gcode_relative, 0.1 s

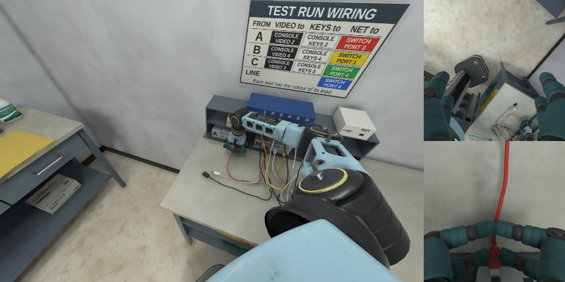R 468 -482 33, 2 -3 -100, 85 53 0, 0, tips 19 -5 109, 19 6 109, -19 12 107, -19 -12 107. L 500 276 574, 0 0 -100, 91 -43 0, 112, tips 19 66 131, 19 -66 131, -19 -66 131, -19 66 131. Base. Head -38 45. Camera 118 -51 647, 56 -44 -71, -62 -79 0

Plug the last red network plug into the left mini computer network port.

T1 G91 G1 X0.7 Y-0.9 Z0.0
